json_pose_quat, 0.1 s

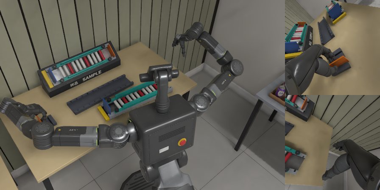R 473 -366 268, 0 0 -100, 100 0 0, 96, tips 15 -12 123, 21 106 124, 4 106 125, -13 107 122, -28 104 102. L 466 529 52, 1 -7 -100, -22 97 -7, 17, tips 15 -31 124, 24 -63 125, 6 -63 125, -10 -40 66, -22 -40 59. Base. Camera -641 486 1260, 62 -34 -71, -45 -89 3
{"right": {"position": [0.473, -0.366, 0.268], "rotation": [0.001, -0.707, -0.707, 0.001], "gripper": 0.096, "thumb": [0.015, -0.012, 0.123], "index": [0.021, 0.106, 0.124], "middle": [0.004, 0.106, 0.125], "ring": [-0.013, 0.107, 0.122], "little": [-0.028, 0.104, 0.102]}, "left": {"position": [0.466, 0.529, 0.052], "rotation": [0.002, -0.109, 0.993, -0.034], "gripper": 0.017, "thumb": [0.015, -0.031, 0.124], "index": [0.024, -0.063, 0.125], "middle": [0.006, -0.063, 0.125], "ring": [-0.010, -0.040, 0.066], "little": [-0.022, -0.040, 0.059]}, "base": [0.000, 0.000, 0.000]}

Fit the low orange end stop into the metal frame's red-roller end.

{"right": {"position": [0.474, -0.366, 0.267]}, "left": {"position": [0.466, 0.529, 0.051], "gripper": 0.008, "thumb": [0.015, -0.035, 0.124], "index": [0.024, -0.058, 0.125], "middle": [0.006, -0.059, 0.125], "little": [-0.021, -0.039, 0.059]}}
